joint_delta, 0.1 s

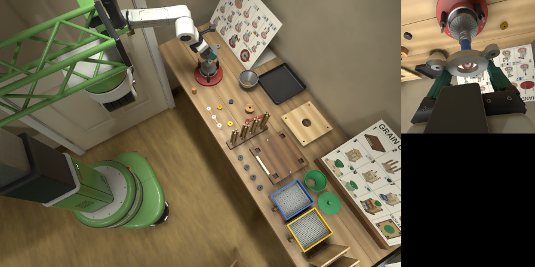R joints -88 77 97 109 -63 -60 153, 787 210 195, 50 0 -87, 0 100 0, 81. Torso joints 511. Base. Camera 390 -516 1203, 14 34 -93, 88 -48 -4

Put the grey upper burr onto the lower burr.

R495468534480538527507490 B500500500
